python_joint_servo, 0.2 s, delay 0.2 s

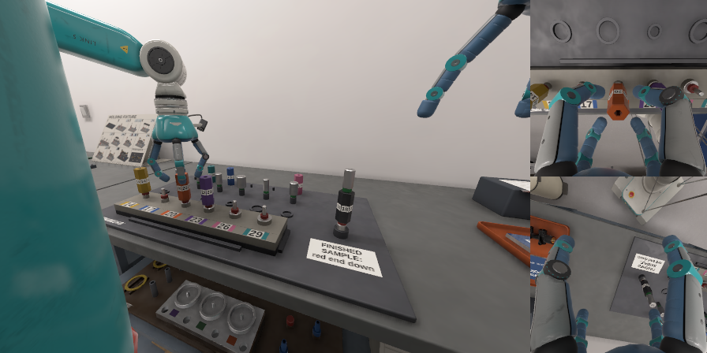R joints 105 19 -67 77 102 -98 -8, 417 45 1094, 0 0 -100, 0 100 0, 126, tips 0 -73 123, 72 0 123, 0 72 123, -72 0 123. L joints 98 127 -110 135 -85 74 8, 238 482 964, 0 -1 -100, 96 -27 0, 50, tips 0 32 123, 31 0 123, 0 -31 123, -32 0 123. Torso joints 442. Base. Head 50 18. Camera 137 72 1080, 61 73 -30, 77 -64 0
right.servo_j([1.835, 0.332, -1.169, 1.348, 1.783, -1.718, -0.147])
right.gripper.move(0.126)
right.move_thumb(0.000, -0.073, 0.123)
right.move_index(0.072, 0.000, 0.123)
right.move_middle(0.000, 0.072, 0.123)
right.move_ring(-0.072, 0.000, 0.123)
left.servo_j([1.703, 2.209, -1.913, 2.358, -1.478, 1.294, 0.143])
left.gripper.move(0.050)
left.move_thumb(0.000, 0.032, 0.123)
left.move_index(0.031, 0.000, 0.123)
left.move_middle(0.000, -0.031, 0.123)
left.move_ring(-0.032, 0.000, 0.123)
torso.move(0.442)
base.move(0.000, 0.000, 0.000)
head.move(0.872, 0.306)

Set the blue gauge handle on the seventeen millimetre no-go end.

right.servo_j([1.835, 0.332, -1.169, 1.346, 1.783, -1.718, -0.148])
left.servo_j([1.725, 2.118, -1.818, 2.172, -1.372, 1.391, 0.067])
left.gripper.move(0.052)
left.move_thumb(0.000, 0.033, 0.123)
left.move_index(0.033, 0.000, 0.124)
left.move_middle(0.000, -0.033, 0.123)
left.move_ring(-0.033, 0.000, 0.123)
